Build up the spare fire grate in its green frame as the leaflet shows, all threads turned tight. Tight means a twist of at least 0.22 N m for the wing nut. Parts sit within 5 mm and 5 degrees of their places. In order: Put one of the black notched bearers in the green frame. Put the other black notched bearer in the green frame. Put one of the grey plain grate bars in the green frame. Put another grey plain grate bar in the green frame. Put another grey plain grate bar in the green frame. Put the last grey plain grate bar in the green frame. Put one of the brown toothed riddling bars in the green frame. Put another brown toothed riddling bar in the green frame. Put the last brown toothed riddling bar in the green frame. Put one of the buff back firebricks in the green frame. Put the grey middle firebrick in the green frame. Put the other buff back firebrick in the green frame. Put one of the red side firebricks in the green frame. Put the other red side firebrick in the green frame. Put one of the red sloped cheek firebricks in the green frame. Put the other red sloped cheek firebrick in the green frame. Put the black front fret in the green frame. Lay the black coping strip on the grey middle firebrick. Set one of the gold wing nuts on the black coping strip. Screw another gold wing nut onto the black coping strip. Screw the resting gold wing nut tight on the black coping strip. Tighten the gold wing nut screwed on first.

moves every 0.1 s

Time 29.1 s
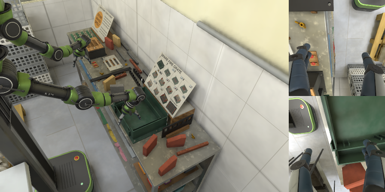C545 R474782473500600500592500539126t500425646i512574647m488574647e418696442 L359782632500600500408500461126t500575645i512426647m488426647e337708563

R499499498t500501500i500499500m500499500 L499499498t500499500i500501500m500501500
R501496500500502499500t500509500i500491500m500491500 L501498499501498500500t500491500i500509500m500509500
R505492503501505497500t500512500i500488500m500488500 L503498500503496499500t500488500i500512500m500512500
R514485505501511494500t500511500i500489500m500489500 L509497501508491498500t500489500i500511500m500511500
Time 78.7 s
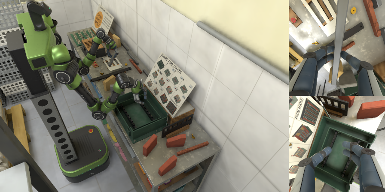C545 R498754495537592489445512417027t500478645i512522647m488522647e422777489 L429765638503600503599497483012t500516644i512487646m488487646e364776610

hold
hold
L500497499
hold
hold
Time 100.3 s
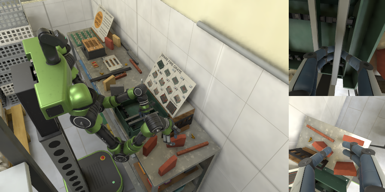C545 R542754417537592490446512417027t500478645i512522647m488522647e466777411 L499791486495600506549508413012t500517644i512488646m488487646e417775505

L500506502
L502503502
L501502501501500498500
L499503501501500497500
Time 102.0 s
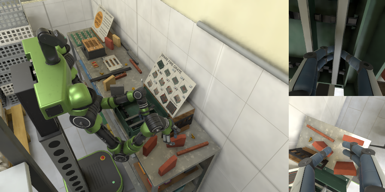C545 R542753417537592490446512417027t500478645i512522647m488522647e466777411 L499798486497600506550506413013t500516644i512487647m488487646e413777506

R498466500503500496500 L498503501t500502500i500499500m500499500
R498455500505501492500 Lt500503501i500498500m500498500
R497452499506501490500 Lt500505500i500497499m500497499
R497458498507500490500 L498501501t500504501
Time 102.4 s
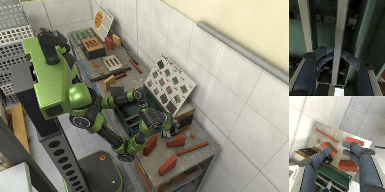C545 R542738417545589494447522418027t500478645i512522647m488522647e475773409 L499799486498600506549506413016t500518644i512484647m488484646e413777506

R497477499506499493500 L498494501t500505501
R498494499504499495500 L498483501t500508501i500495500m500495500
R498503500 L499464504501498501500t500510501i500493500m500493500
L499447509500496501500
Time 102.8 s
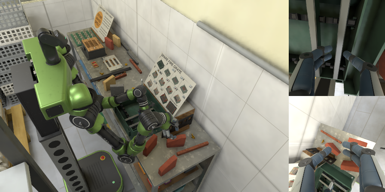C545 R542736417550587499449528419027t500478645i512522647m488522647e475773407 L499791487497600506550507414031t500527645i512479646m488479646e415776505

L500437521500492501500t500501500
L502437534499488501500t500497500
L503442547498482500500
L504449556497478499500
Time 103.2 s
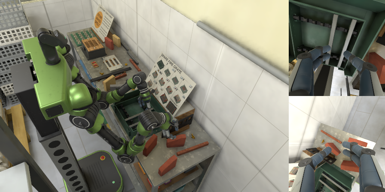C545 R541736417550587499449528419027t500478645i512522647m488522647e475773407 L500771499496600504563506423032t500525645i512476646m488476646e424771509

L504456562497475498500
L504463566496474498500
L504469569496473499500
L505473572497474500500
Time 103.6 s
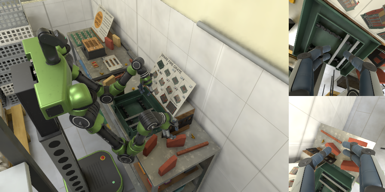C545 R541735417550587499449528419027t500478645i512522647m488522647e475773407 L502758521497600498584501446032t500525645i512476646m488476646e430766519

L506478573498474502500
L506482572498475504500
L505488566498478506500
L504494557498482506500
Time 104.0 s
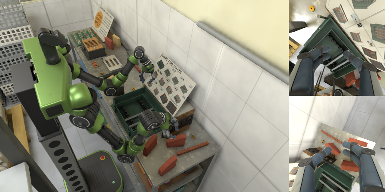C545 R541735417550587499449528419027t500478645i512522647m488522647e475773407 L504753545493600493596505471032t500525645i512476646m488476646e435759531

L502500541499488505500
L501504526500492504500
L500504512
hold
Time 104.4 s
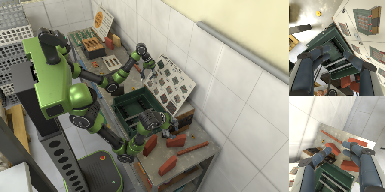C545 R541735417550587499449528419027t500478645i512522647m488522647e475773407 L505754554489599492598509480032t500525645i512476646m488476646e436756537

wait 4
R499499501
hold
hold
B500503500
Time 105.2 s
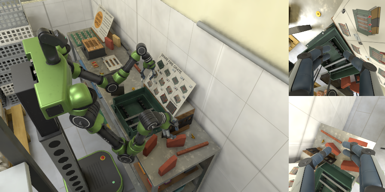C545 R541735417550587499449528419027t500478645i512522647m488522647e475773407 L505754554489599492598509480032t500525645i512476646m488476646e436756537

B500510500
B500521500
B500532500
B500542500
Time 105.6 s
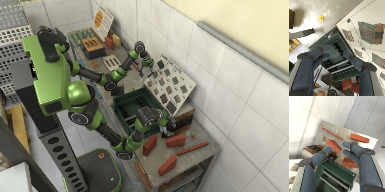C545 R537736425550587499449529419027t500478645i512522647m488522647e471773414 L500754562489599492598509480032t500525645i512476646m488476646e432756543

B500551500
B500559499
B500565499
B500568500
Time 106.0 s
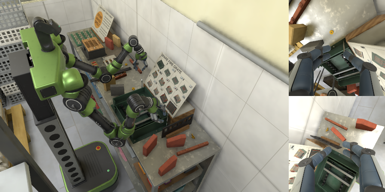C545 R524735447550587499449528419027t500478645i512522647m488522647e460773434 L488754584489599492598509480032t500525645i512476646m488476646e421756564

B500570500
B500570500
B500569499
B499565500
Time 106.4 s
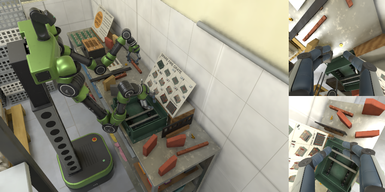C545 R510735472550587499449528419027t500478645i512522647m488522647e445773459 L474754609489599492598509480032t500525645i512476646m488476646e407756588

B499560500
B500552500
B500543500
L500500498500500500500 B500533500
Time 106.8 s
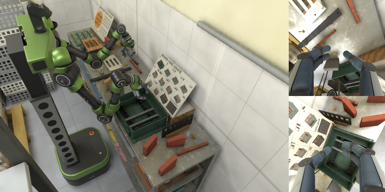C545 R499735491550586498449528419027t500478645i512522647m488522647e434773478 L463754627489599492598509480032t500525645i512476646m488476646e396756608

B500523500
B500512499
hold
hold
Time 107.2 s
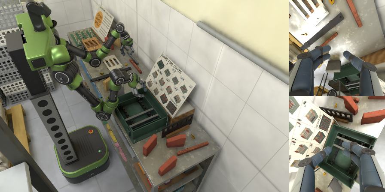C545 R497735494550587498449528419027t500478645i512522647m488522647e431773483 L461754631489599492598509480032t500525645i512476646m488476646e393756613

hold
L499499500
hold
hold
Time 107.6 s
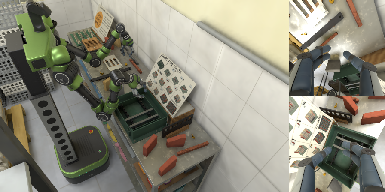C545 R498735493550587499449528419027t500478645i512522647m488522647e431773483 L462754630489599492598509480032t500525645i512476646m488476646e393756613

R498499501
hold
hold
R499500500 L499500500
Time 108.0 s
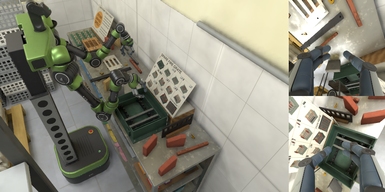C545 R498736493550587499449528419027t500478645i512522647m488522647e431773483 L461754630489599492598509480032t500525645i512476646m488476646e393756613

R498505500e500506501 L498506500e501506500
R498514500e501515501 L498514501e500514500
R498523500e499524501 L498524500e500523500
R499530500e496529501 L499530500e499528500
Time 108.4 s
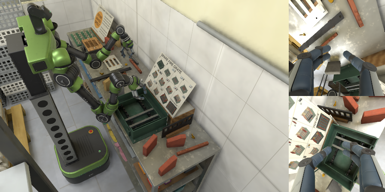C545 R498740493550587499449528419027t500478645i512522647m488522647e431777483 L461758630489599492598509480032t500525645i512476646m488476646e392760613

R499532500e495530502 L499532500e498529499
R499529500e497529501 L499530500e499528500
R498525500e501526501 L498526500e500526500
R498519500e507522500 L498519500e503523502
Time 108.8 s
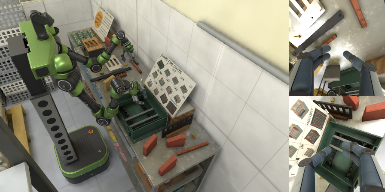C545 R498751493550587499449528419027t500478645i512522647m488522647e429787484 L461770630489599492598509480032t500525645i512476646m488476646e392770613

Re507515500 L499511500e504514502
hold
hold
hold
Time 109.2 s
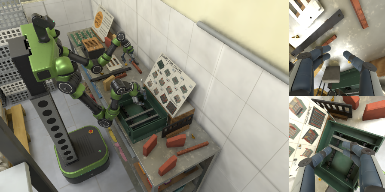C545 R498753493550587499449528419027t500478645i512522647m488522647e431790483 L462772630489599492598509480032t500525645i512476646m488476646e393774613

hold
hold
L499500509500497500500
L500501520499494500500
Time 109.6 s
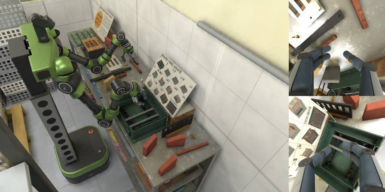C545 R498753493550587499449528419027t500478645i512522647m488522647e431791483 L462772631489599492598509481032t500525645i512476646m488476646e393774613

L502503540498487500500
R499499501 L504505556497482500500
L506507570497478500500
L506509575497478499500
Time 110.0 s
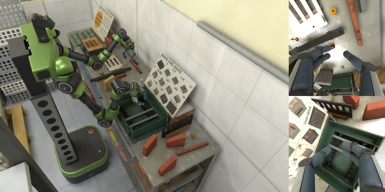C545 R498753493550587499449528419027t500478645i512522647m488522647e431791483 L464774650491599486600509502032t500525645i512476646m488476646e392771621

L506512576497478499500
L505514576498478499500
L505517574498479499500
L506520572499481498500
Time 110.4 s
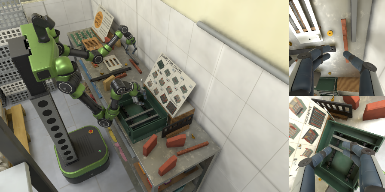C545 R498753493550587499449528419027t500478645i512522647m488522647e431791483 L466779676496598480596510526032t500525645i512476646m488476646e391763633

L505525567499483498500
L505529560500485498500
L503531547500488499500
L502532533500490499500
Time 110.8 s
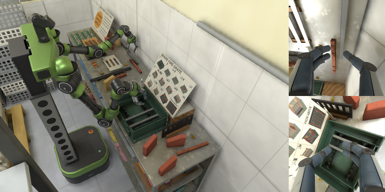C545 R498753493550587499449528419027t500478645i512522647m488522647e431791483 L467789696500598478590510542032t500525645i512476646m488476646e390755642

L501529519500493499500
L500525509500496498500
L500518503500498499500
L499513500500499499500
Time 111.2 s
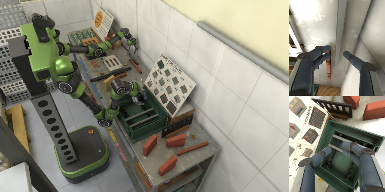C545 R498753493550587499449528419027t500478645i512522647m488522647e431791483 L468797699502597477588509547032t500525645i512476646m488476646e390754644

hold
hold
hold
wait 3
L499499498
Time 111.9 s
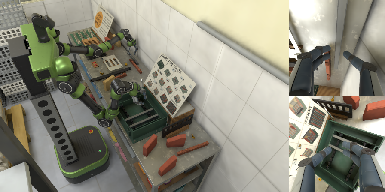C545 R498753493550587499449528419027t500478645i512522647m488522647e431791483 L468798699502597478588509547032t500525645i512476646m488476646e389754644

hold
hold
hold
L500505499
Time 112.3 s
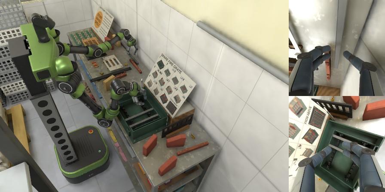C545 R498753493550587499449528419027t500478645i512522647m488522647e431791483 L468798699502597478588509547032t500525645i512476646m488476646e389755643

L500511499
L500518499
L499521499t500497500i500503500m500503500
L499520499t500498500i500502500m500501500
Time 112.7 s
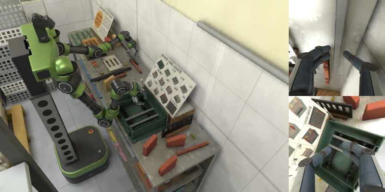C545 R498753493550587499449528419027t500478645i512522647m488522647e431791483 L468804699502597478588509547031t500524645i512477646m488476646e389755643

L499514499t500492498i500507499m500506499
L499507499t500499500i500501500m500501500
Lt500493498i500505499m500505499
Lt500502501i500499501m500500501
Lt500498500i500502500m500502500
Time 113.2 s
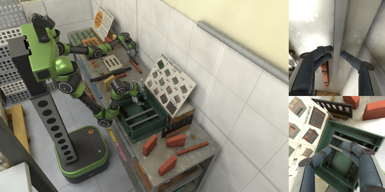C545 R498753493550587499449528419027t500478645i512522647m488522647e431791483 L468807699502597478588509547022t500519645i512481646m488480646e389756643

Lt500500502i500502501m500501501
Lt500497501i500504500m500504500
Lt500497501i500504501
Lt500495500i500505500m500504500
Lt500499500i500501500m500504501
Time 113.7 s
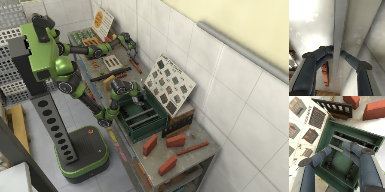C545 R498753493550587499449528419027t500478645i512522647m488522647e431791483 L468807699502597478588509547015t500517646i512484647m488484647e389756643

Lt500498499i500503499m500501500
Lt500489495i500509496m500507497
Lt500481491i500515494m500513494
Lt500477489i500518492m500516493
Lt500479490
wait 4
L498498499
hold
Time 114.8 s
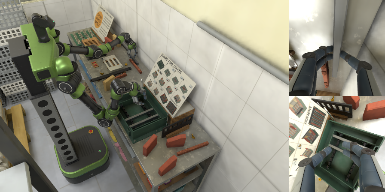C545 R498753493550587499449528419027t500478645i512522647m488522647e431791483 L468808699502597478588509547012t500515645i512485646m488485646e389756643

hold
hold
L498494500
L498488500
L498478500
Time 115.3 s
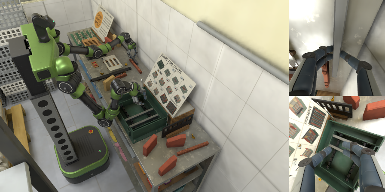C545 R498753494550587499449528419027t500478645i512522647m488522647e431791483 L468807699502597477588509547012t500515645i512485646m488485646e389756643

L499467499
L500460494500502500500
L500455488500504500500
L502457473500509500500
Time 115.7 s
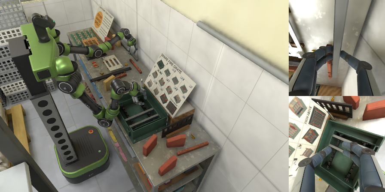C545 R498753494550587498449528419027t500478645i512522647m488522647e431790483 L468795697502597478589509544012t500515645i512485646m488485646e390755643

L502461458500514500500
L504469442500519500500
L504474434500523500500
L505479429499525500500t500480491i500518493m500516493
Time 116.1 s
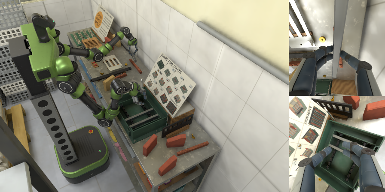C545 R498753494550587498449528419027t500478645i512522647m488522647e431791483 L470785678497598478597508524012t500515645i512485646m488485646e391760636

L505484427499526501500
L505489426499527501500
L505493428499527501500
L504497434499525500500
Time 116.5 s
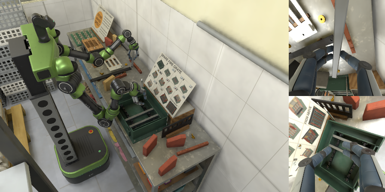C545 R498753493550587499449528419027t500478645i512522647m488522647e431790483 L472782654490597480599509493012t500515645i512486647m488485646e394765627

L503500444499521500500
L501504460499515500500
L500506475499509500500
R498499500 L499504489500505500500
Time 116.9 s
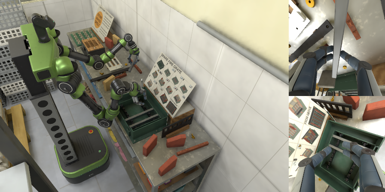C545 R498753493550587499449528419027t500478645i512522647m488522647e431791483 L473784640486597482597509476012t500515645i512486647m488485646e395768620

L499501496500502500500
hold
hold
L499496500
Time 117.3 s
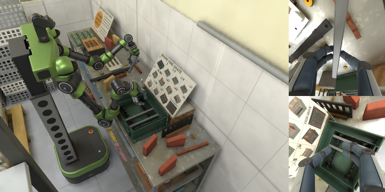C545 R498753493550587499449528419027t500478645i512522647m488522647e431791483 L473785640486597482596509475012t500515645i512486647m488485646e395769619

hold
R498495500e500496501 L499493500e502494501
R498489500e500490501 L499487500e502488501
R498481500e500482501 L499478500e502479501
R498474499e502475501 L498471500e502473501
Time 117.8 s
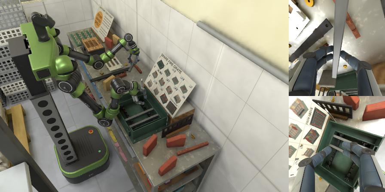C545 R498750493550587499449528419027t500478645i512522647m488522647e431788483 L473782640486597482596509475012t500515645i512486647m488485646e395766619

R498467499e506470500 L498464499e503469502
R498466499e506470500 L498464499e503469502
R499469500e504471501 L499466500e503469502
R499473500e500473501 L499470500e502471501
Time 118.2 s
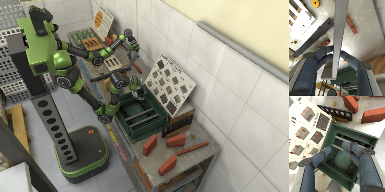C545 R498740493550587499449528419027t500478645i512522647m488522647e433778483 L473771640486597482596509475012t500515645i512486647m488485646e396756619

R499474500e499474501 L499471500e502471501
R498474500e499474501 L498471500e501471501
R497472500e500474501 L498470500e502471501
R497472500e501473501 L498470500e502471501
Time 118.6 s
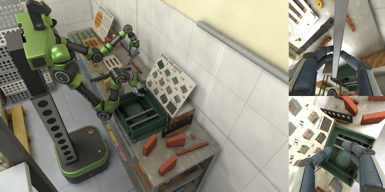C545 R498731493550587499449528419027t500478645i512522647m488522647e433769483 L473762640486597482596509475012t500515645i512486647m488485646e396747619

R498473499e501474501 L498470500e502471501
R499474499e500475501 L498472500e502472501
R499475499e499475501 L498472500e501472501
R498478500e495477502 L499476500t500481491i500518492m500517492e500473500
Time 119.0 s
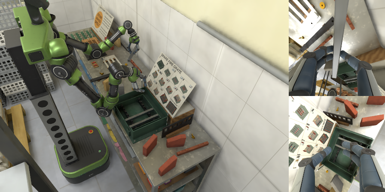C545 R498722493550587499449528419027t500478645i512522647m488522647e433760483 L473754640486597482596509475012t500515645i512486647m488485646e396738619

R498484500e493483502 L499482500e500478500
hold
hold
hold
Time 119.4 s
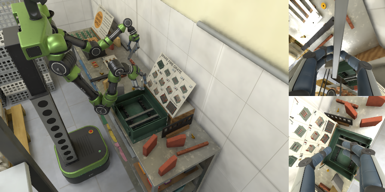C545 R498718493550587499449528419027t500478645i512522647m488522647e431756483 L473750640486597482596509475012t500515645i512486647m488486646e395734619

L499495500
hold
hold
B499498500
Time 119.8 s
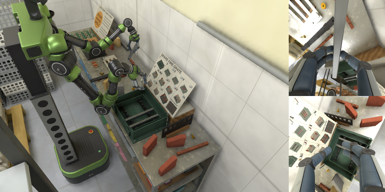C545 R498718493550587499449528419027t500478645i512522647m488522647e431756483 L473750640486597482596509475012t500515645i512486647m488486646e395734619

B496491500
B491480500
B485468500
B480457500
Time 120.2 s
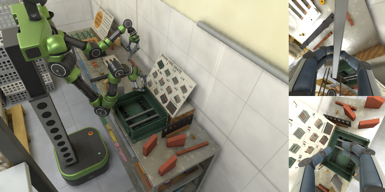C545 R498718490550587498449528419027t500478645i512522647m488522647e432756475 L473750636486597481596509475012t500515645i512486647m488486646e396734611

B476449500
B473443500
B471440500
B472440500
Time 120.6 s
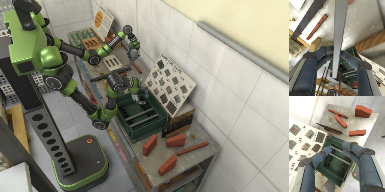C545 R500718460550587499449528419027t500478645i512522647m488522647e433756450 L475750606486597482596509475012t500515645i512486647m488486646e397734586

B473442500
B475447499
B478455499
B483465500
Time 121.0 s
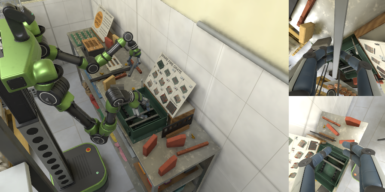C545 R502719435550587499449528419027t500478645i512522647m488522647e435756426 L478750581486597482596509475012t500515645i512486647m488486646e399734562

B489475500
B495487500
hold
hold
